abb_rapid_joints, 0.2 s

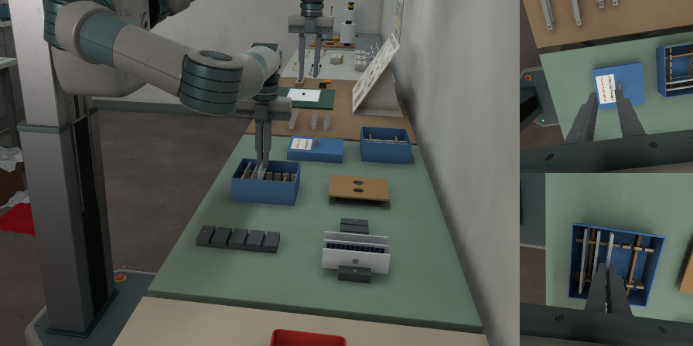R joints 80 35 -91 122 -101 89 -2, 485 -121 81, 0 0 -100, 100 -1 0, 4. L joints 120 44 -120 110 -72 75 -31, 566 248 238, 0 -1 -100, 100 0 0, 30. Torso joints 707. Base. Camera 665 -1353 557, -14 92 -38, 99 16 2
T_ROB_R: MoveAbsJ [79.6,34.6,-90.7,122.1,-101.0,89.1,-1.8], vmax, fine, tool0;
T_ROB_R: g_MoveTo 3.6;
T_ROB_L: MoveAbsJ [119.9,43.7,-119.6,110.1,-72.3,75.4,-31.3], vmax, fine, tool0;
T_ROB_L: g_MoveTo 30.3;
Set_torso [706.6];
Set_base [0.0,0.0,0.0];

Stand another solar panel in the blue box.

T_ROB_R: MoveAbsJ [78.9,34.6,-91.0,121.8,-101.8,88.7,-1.9], vmax, fine, tool0;
T_ROB_R: g_MoveTo 0.0;
Set_base [0.0,0.1,0.0];
